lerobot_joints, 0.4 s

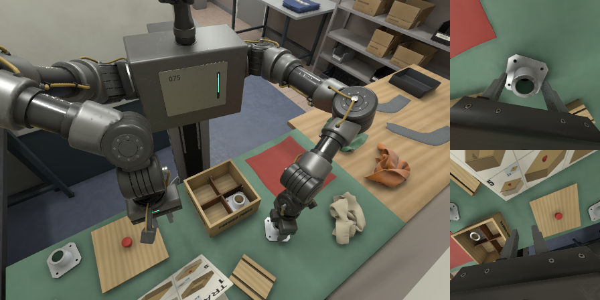R joints 130 24 -126 118 -58 24 -2, 470 -199 1083, 0 0 -100, 0 -100 0, 28. L joints 96 16 -121 92 -61 5 56, 540 157 878, 0 0 -100, 94 -33 0, 72. Torso joints 762. Base. Camera 728 -149 1639, -58 26 -77, 37 93 4
{"right_j1.pos": 129.8, "right_j2.pos": 24.3, "right_j3.pos": -125.9, "right_j4.pos": 117.5, "right_j5.pos": -58.3, "right_j6.pos": 23.9, "right_j7.pos": -1.6, "right_grip.pos": 25, "left_j1.pos": 96.4, "left_j2.pos": 16.4, "left_j3.pos": -120.6, "left_j4.pos": 91.8, "left_j5.pos": -61.1, "left_j6.pos": 5.0, "left_j7.pos": 55.7, "left_grip.pos": 66, "t1.pos": 762.3, "forward.pos": 0.0, "left.pos": 0.0, "turn_left.pos": 0.0}

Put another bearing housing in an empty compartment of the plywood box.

{"right_j1.pos": 129.8, "right_j2.pos": 24.3, "right_j3.pos": -125.9, "right_j4.pos": 117.5, "right_j5.pos": -58.3, "right_j6.pos": 24.0, "right_j7.pos": -1.7, "right_grip.pos": 25, "left_j1.pos": 96.7, "left_j2.pos": 16.4, "left_j3.pos": -120.4, "left_j4.pos": 91.9, "left_j5.pos": -61.3, "left_j6.pos": 5.3, "left_j7.pos": 55.7, "left_grip.pos": 34, "t1.pos": 762.3, "forward.pos": 0.0, "left.pos": 0.0, "turn_left.pos": 0.0}
